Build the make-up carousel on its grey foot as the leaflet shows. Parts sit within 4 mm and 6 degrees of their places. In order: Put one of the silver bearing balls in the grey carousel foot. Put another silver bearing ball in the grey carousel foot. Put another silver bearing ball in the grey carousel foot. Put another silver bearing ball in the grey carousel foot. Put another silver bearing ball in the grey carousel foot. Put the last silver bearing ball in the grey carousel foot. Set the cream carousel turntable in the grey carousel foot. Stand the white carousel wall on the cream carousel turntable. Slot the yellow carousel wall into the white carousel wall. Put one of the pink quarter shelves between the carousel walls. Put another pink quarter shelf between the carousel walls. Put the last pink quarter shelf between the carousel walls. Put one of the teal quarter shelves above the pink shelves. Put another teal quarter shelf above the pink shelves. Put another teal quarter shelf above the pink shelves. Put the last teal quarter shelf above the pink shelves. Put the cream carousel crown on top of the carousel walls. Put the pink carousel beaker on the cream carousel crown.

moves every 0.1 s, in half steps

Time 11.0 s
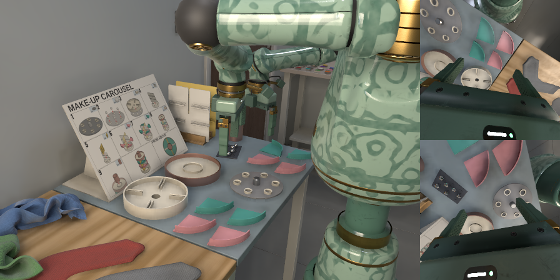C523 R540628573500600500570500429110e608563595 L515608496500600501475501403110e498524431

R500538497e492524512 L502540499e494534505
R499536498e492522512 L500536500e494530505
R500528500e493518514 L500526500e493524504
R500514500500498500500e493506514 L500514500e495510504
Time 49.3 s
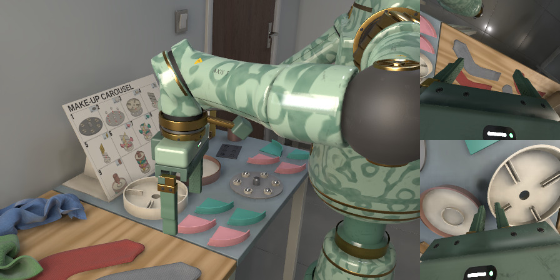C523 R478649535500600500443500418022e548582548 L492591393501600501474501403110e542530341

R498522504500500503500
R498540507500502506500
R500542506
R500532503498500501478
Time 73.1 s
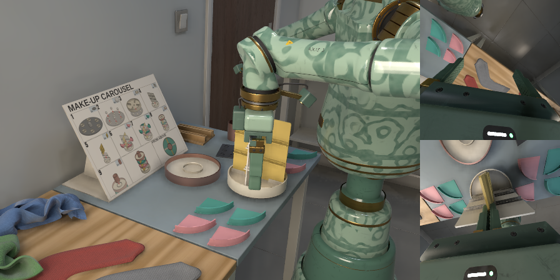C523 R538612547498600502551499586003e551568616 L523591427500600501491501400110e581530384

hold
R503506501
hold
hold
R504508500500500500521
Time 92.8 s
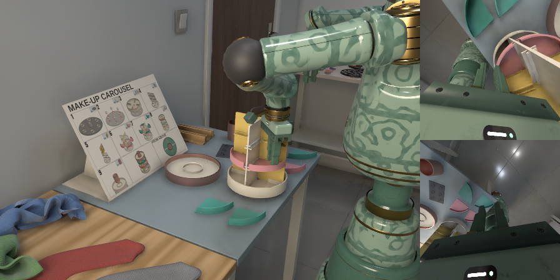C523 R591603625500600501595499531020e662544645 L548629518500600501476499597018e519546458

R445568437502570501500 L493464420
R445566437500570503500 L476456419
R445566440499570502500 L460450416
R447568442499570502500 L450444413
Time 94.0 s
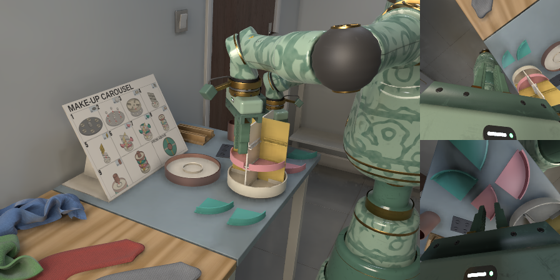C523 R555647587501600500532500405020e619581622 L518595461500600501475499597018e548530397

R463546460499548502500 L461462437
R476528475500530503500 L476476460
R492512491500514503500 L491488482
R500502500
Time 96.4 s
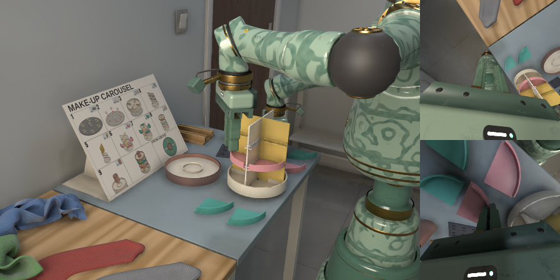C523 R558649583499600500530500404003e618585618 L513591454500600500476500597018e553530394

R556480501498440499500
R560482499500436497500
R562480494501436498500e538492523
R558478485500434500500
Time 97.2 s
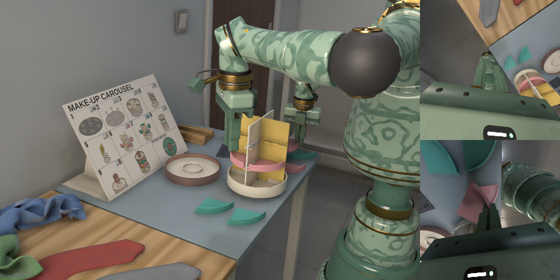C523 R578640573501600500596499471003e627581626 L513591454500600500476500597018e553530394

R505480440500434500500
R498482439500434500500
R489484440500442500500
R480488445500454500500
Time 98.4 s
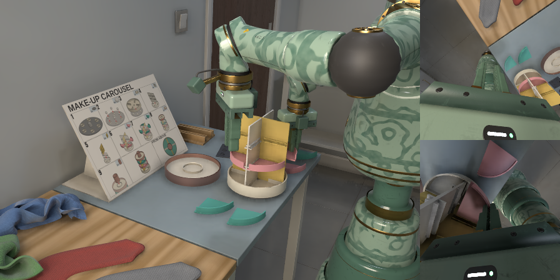C523 R569636554501600500597499526003e609584613 L513591454500600500476500597018e553530394

R492504494
R484508487502500501500
R483508489
R484504492
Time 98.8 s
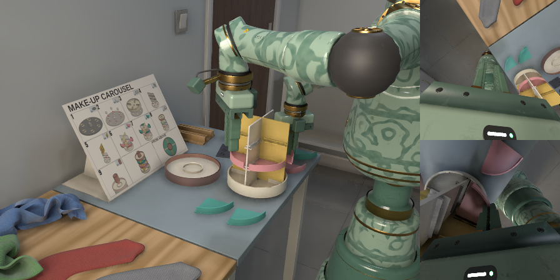C523 R566638552500600501597499526003e607584610 L513591454500600500476500597018e553530394

R485502496
R485500496
R485500496
R487500497
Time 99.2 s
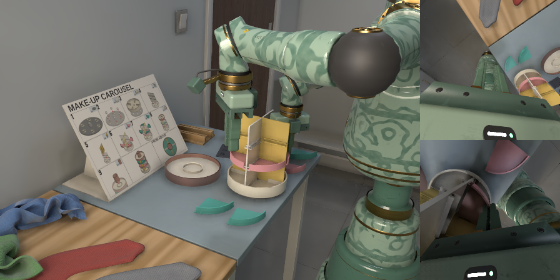C523 R562639551500600501597499526003e605584608 L513591454500600500476500597018e553530394

R493500497
R498500499
hold
hold
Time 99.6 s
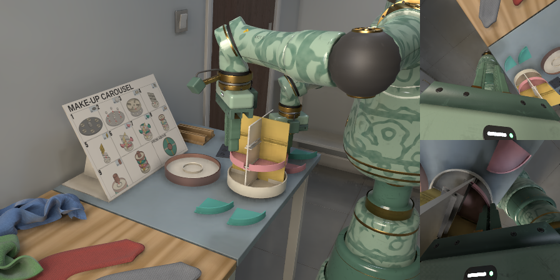C523 R562639551500600501597500526003e605584608 L513591454500600500476500597018e553530394

R500500500500500500514
hold
hold
hold
R502494501
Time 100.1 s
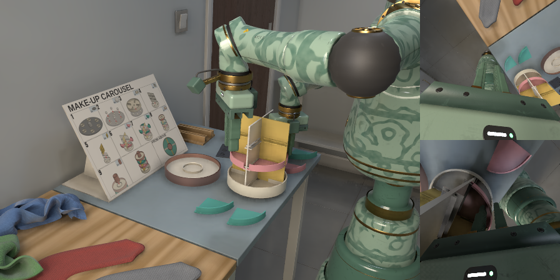C523 R562639551500600501597500526017e605584608 L513591454500600500476500597018e553530394

R503474500
R509456502
R535460511
R559474519500504500503
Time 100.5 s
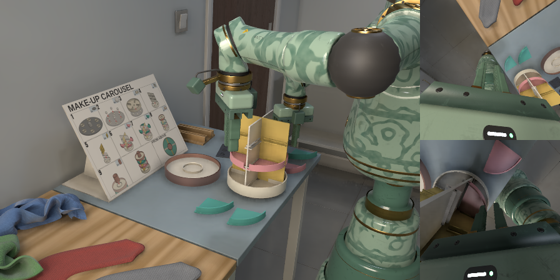C523 R567631552500600501597500525019e604581611 L513591454500600500476500597018e553530394

R552494522500522500500
R533508519498540499500e532508518
R518522519500552497500
R509530520501560498500
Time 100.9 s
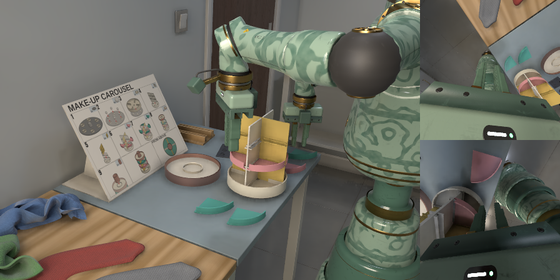C523 R573634557501600501600499494020e611582616 L513591454500600500476500597018e553530394

R505534522500564500500
R502536523500564500500
R502536523500564500500
R502536523500564500500
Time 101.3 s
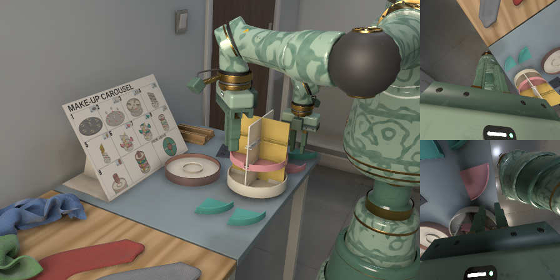C523 R573642562501600500586499448020e616584618 L513591454500600500476500597018e553530394

R502536520499564502500e532518498
R502536520499564502500e532520495
R502536523500564500500
R502534523500560500500
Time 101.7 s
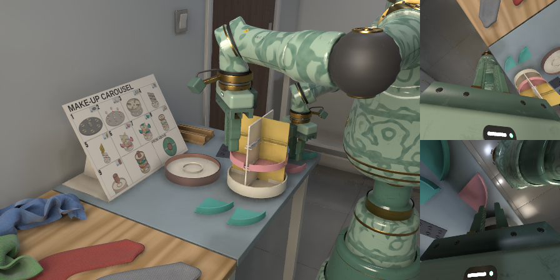C523 R574649566501600500552499415020e623588617 L513591454500600500476500597018e553530394

R502526517502550501500
R501520511502536501500
R501510506500518500500
hold
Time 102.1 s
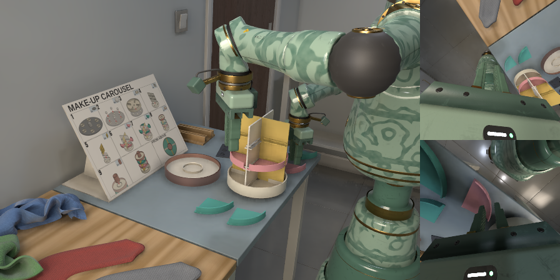C523 R574653568501600500532500405020e626590617 L513591454500600500476500597018e553530394

hold
hold
hold
R501520498
R503540500
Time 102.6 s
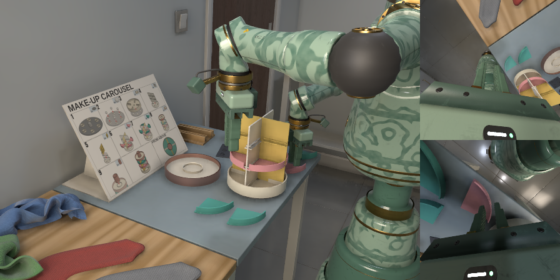C523 R574656568501600500532500405020e626590616 L513591454500600500476500597018e553530394

R504542498
R504532498500500503500
R501516498
R502504501500500500479
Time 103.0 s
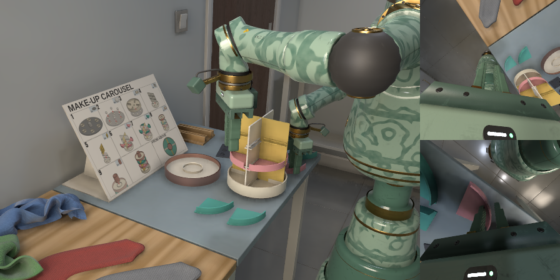C523 R574662568499600500532500405020e628592614 L513591454500600500476500597018e553530394

hold
R500500500
hold
R500496500
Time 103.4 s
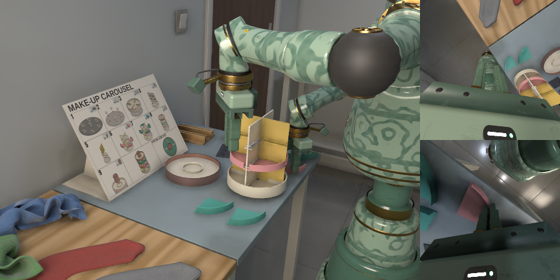C523 R574662568500600500532500405004e627592614 L513591454500600500476500597018e553530394

R500474500
R500452503500498500500
R494448513500488500500
R487456523500476500500
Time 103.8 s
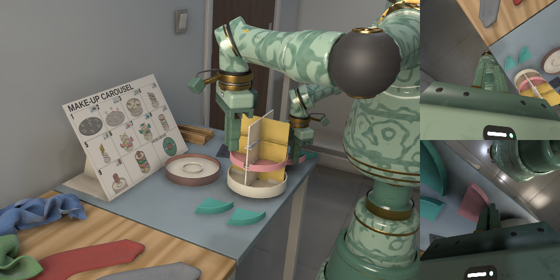C523 R573653570500600500538500408004e627589617 L513591454500600500476500597018e553530394

R482470529500460500500
R482482529500446500500
R482488532500436500500
R481490536500432500500
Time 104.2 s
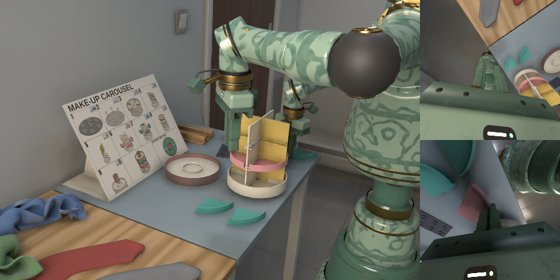C523 R569649576500600500572500431003e624584622 L513591454500600500476500597018e553530394

R479490535500432500500
R479490535502432501500
R478490534502430501500
R478488531500430500500
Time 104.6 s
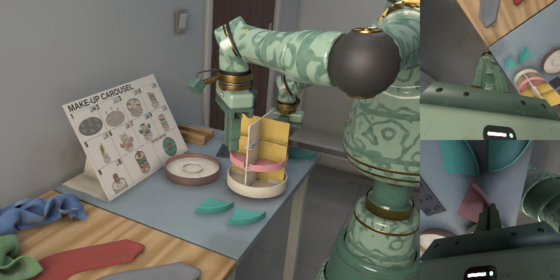C523 R565647584500600500597500476003e623580625 L513591454500600500476500597018e553530394

R474488528500432500500
R473488524500432500500
R468486520502430501500
R465486515502430501500
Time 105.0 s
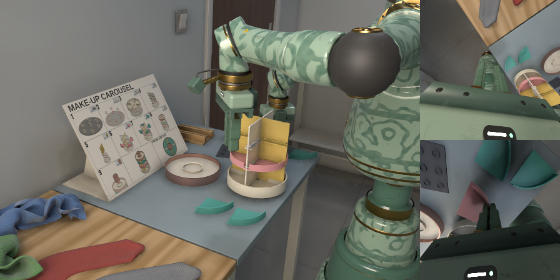C523 R558644589499600500596501526003e619577626 L513591454500600500476500597018e553530394

R462486508500430500500
R462486505500430500500
R463488498500432500500
R462488493500432500500
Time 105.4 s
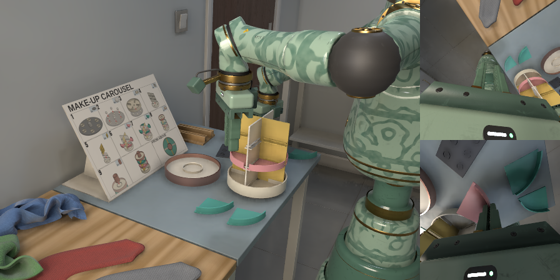C523 R550641590500600500571500570003e613575624 L513591454500600500476500597018e553530394

R463488488500430500500
R463488485499430502500
R464490484499430502500
R464488484502432501500
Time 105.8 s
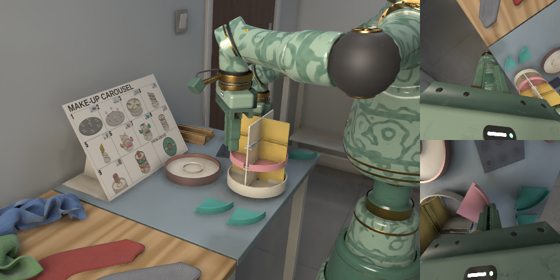C523 R542639587500600499526501596003e606574620 L513591454500600500476500597018e553530394

R465490482502432501500e470500473
R467490481500436500500e471502472
R472492474500444500500
R477494468500456500500
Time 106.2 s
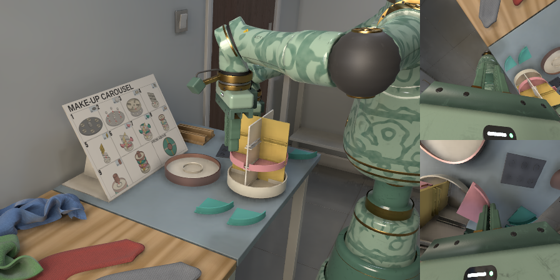C523 R535637582500600500482500598003e599573614 L513591454500600500476500597018e553530394

R488498454499474502500
R497502446
R502502463
hold
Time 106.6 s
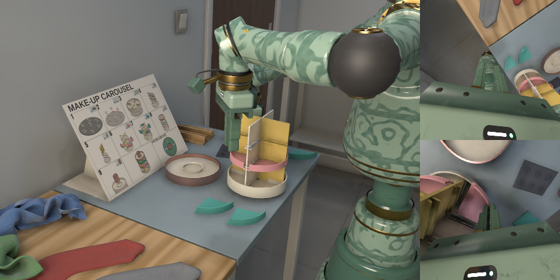C523 R534638573500600500475500597003e596574609 L513591454500600500476500597018e553530394

hold
hold
hold
R500496490500496500500
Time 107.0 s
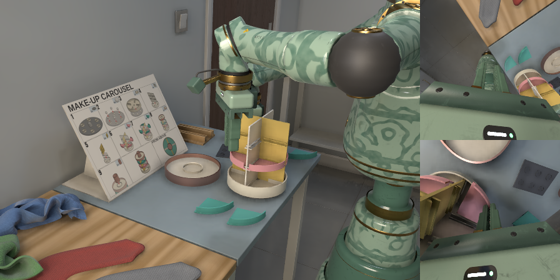C523 R534638573500600500475500597003e596574609 L513591454500600500476500597018e553530394

R500494482501492498500
R501496480501492498500
R503498484
R504500483
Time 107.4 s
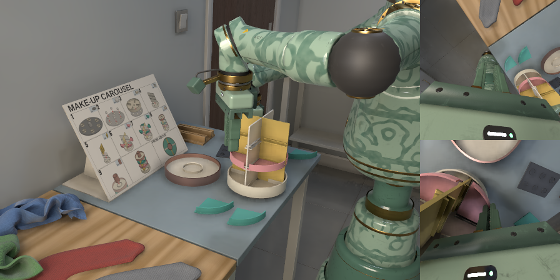C523 R534637569500600500470500595003e594574607 L513591454500600500476500597018e553530394

R505500484
R505502484500498500500
R504502485
hold
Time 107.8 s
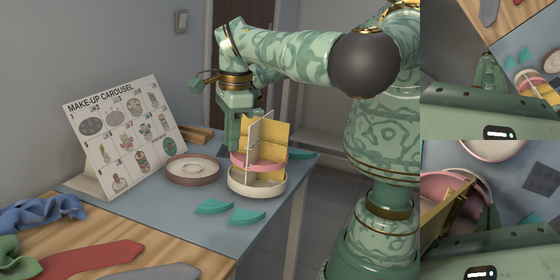C523 R535638566500600500469500595003e594575606 L513591454500600500476500597018e553530394

hold
hold
R500500500500500500515
hold
hold
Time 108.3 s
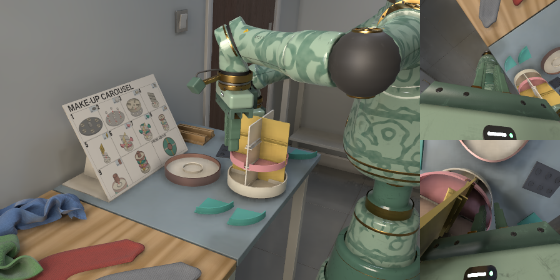C523 R534638566500600500469500595018e594575606 L513591454500600500476500597018e553530394

hold
R502486501
R500462503
R495454522
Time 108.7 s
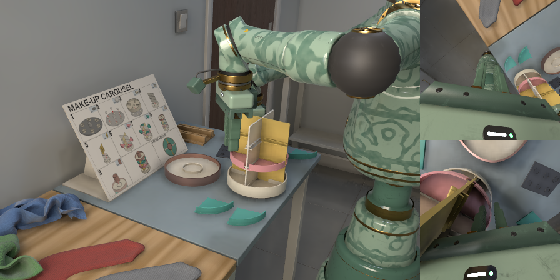C523 R535634566500600500469500595018e593573607 L513591454500600500476500597018e553531394

R491464552
R507486565498502499500
R535506562500504500500
R568526550500504500500
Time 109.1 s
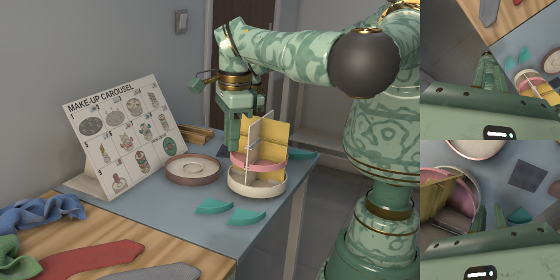C523 R537630578500600500471500596018e598571615 L513591454500600500476500597018e553530394

R589538539500504500500
R599544534500506500500
R600544532500506500500
R601544531500506500500
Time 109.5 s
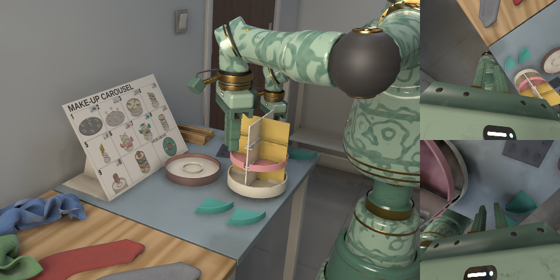C523 R557639586500600500474500597018e616575626 L513591454500600500476500597018e554531394

R601544531500506500500
R600544532500506500500
R600544532500506500500
R588540528
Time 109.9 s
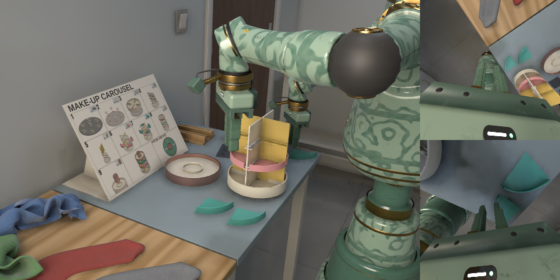C523 R579649592499600500479500598018e636575633 L513591454500600500476500597018e554531394

R568530521498504499500
R543518514
hold
hold
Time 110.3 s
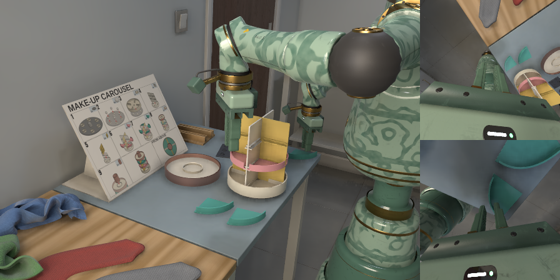C523 R589653595500600499481501598018e644574635 L513591454500600500476500597018e554530394

hold
R500500500
R500504500
R503520500501500498500
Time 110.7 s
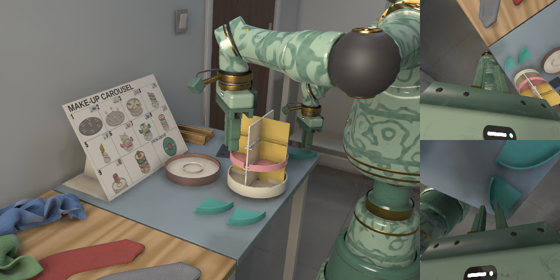C523 R589654595500600499481501598018e644574635 L513591454500600500476500597018e553530394

R503536500
R500538500503500500500
R500530500
R501516498
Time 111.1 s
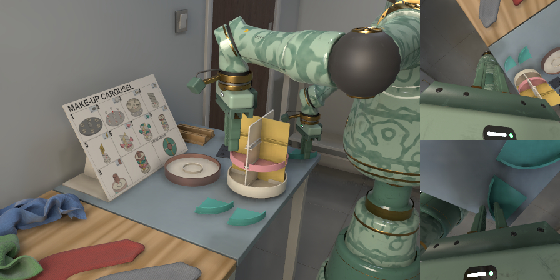C523 R589661596501600501481499598018e643577632 L513591454500600500476500597018e553530394

R501504498500500500482
hold
hold
hold
R500496500
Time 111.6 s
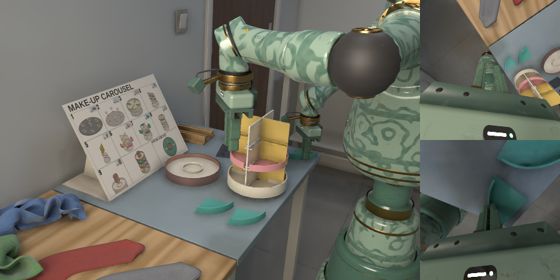C523 R589662595501600501481499598003e643578632 L513591454500600500476500597018e553530394

R500474500
R497452500
R486444501500510500500
R475448503500524500500
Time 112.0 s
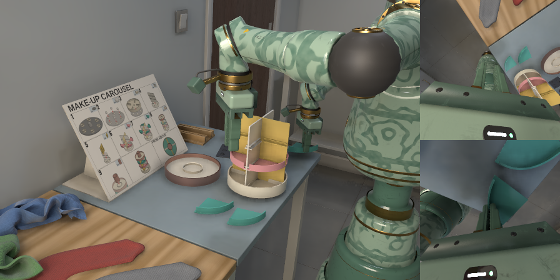C523 R588654596500600501483499599003e643574634 L513591454500600500476500597018e553530394

R466458504500540500500
R461472504500554500500
R458478504500564500500
R455476505502568501500
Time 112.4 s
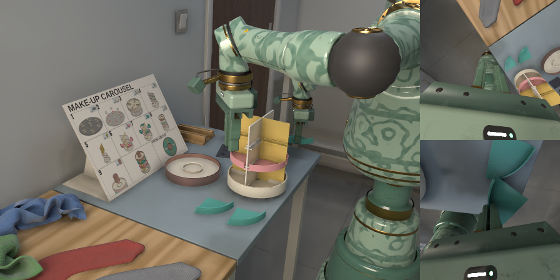C523 R580647596501600500521500598003e637574634 L513591454500600500476500597018e553530394

R456476503502570501500
R456476503502570501500
R456476503500568500500
R456476500499568502500
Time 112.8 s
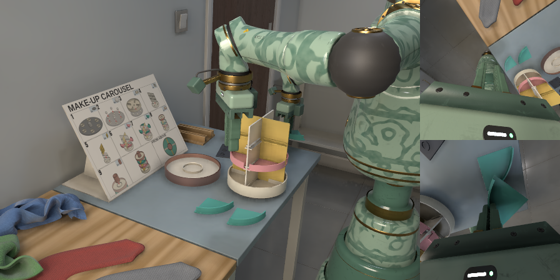C523 R570641597501600500567499574003e630574633 L513591454500600500476500597018e553530394

R456476497502570501500
R455476495502570501500
R457476493500570500500
R458476492500570500500
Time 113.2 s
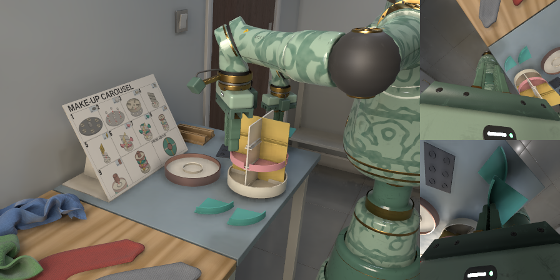C523 R560636596501600500595499531003e623573631 L513591454500600500476500597018e553530394

R458474489502570501500
R459474487502568501500e463498483
R459476484500568500500
R460476483500570500500
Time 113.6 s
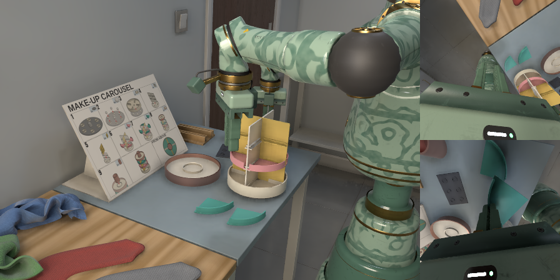C523 R551631594501600500598500480003e614572627 L513591454500600500476500597018e553530394

R462476480502570501500
R462476477500570503500
R463476475499570502500
R463476475500570500500
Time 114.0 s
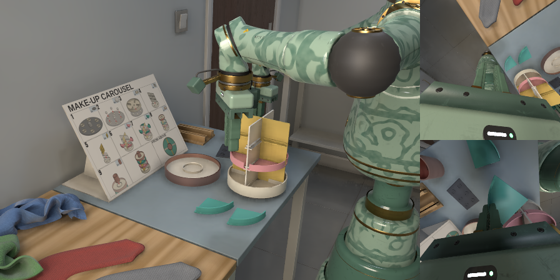C523 R543626589500600500575500433003e605569623 L513591454500600500476500597018e553530394

R463476475500568500500
R465478474502566501500
R470480468502556501500
R476484460499544502500
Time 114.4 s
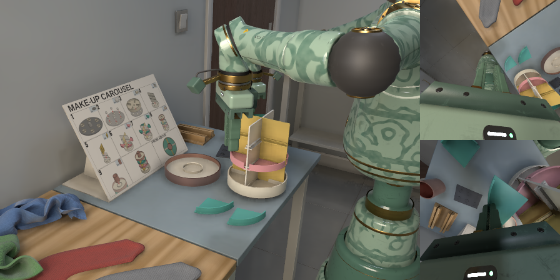C523 R535622583500600501536501407003e597565619 L513591454500600500476500597018e553530394

R489492450499524502500
R500498446500508500500
R503500464
hold
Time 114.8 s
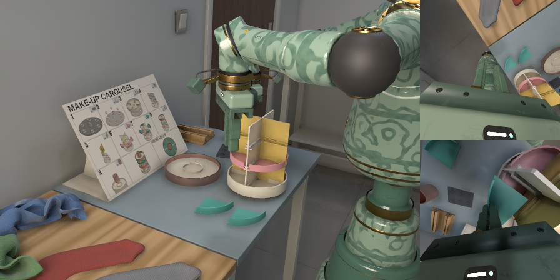C523 R533621574500600501525501403003e592565614 L513591454500600500476500597018e553530394

hold
hold
hold
R502498488499498502500
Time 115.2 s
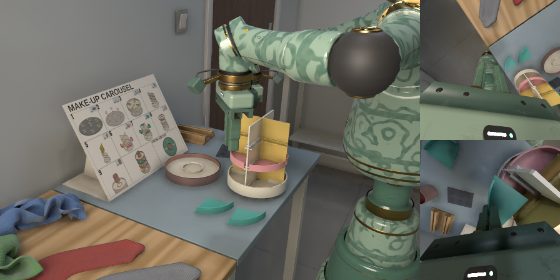C523 R533621574500600501525500403003e592565614 L513591454500600500476500597018e553530394

R505498478497498503500
R505498478
R504500483499500502500
R505500484
